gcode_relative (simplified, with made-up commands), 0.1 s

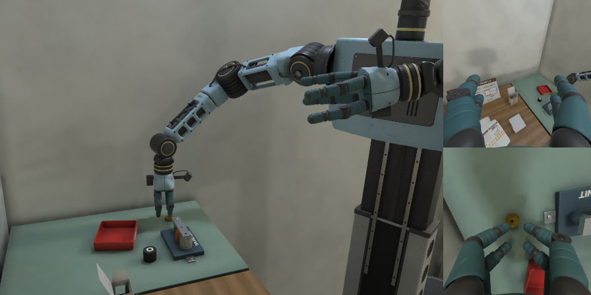R 286 -596 44, 0 0 -100, 56 83 0, 20, tips 18 -18 131, 19 18 131, -19 18 131, -19 -18 131. L 439 -23 512, 54 -81 -22, -83 -56 3, 112, tips 19 66 131, 19 -66 131, -19 -66 131, -19 66 131. Camera 1020 292 620, -72 -63 -30, -67 74 4

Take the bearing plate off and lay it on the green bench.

T1 G91 G1 X4.4 Y12.2 Z10.1 A-0.1 B0.0 C-7.9 S2.3
T1 M100 (thumb) 0.0 1.3 -0.5
T1 M100 (index) 0.0 -1.5 -0.2
T1 M100 (middle) 0.0 -1.9 -0.1
T1 M100 (ring) 0.0 1.8 -0.1
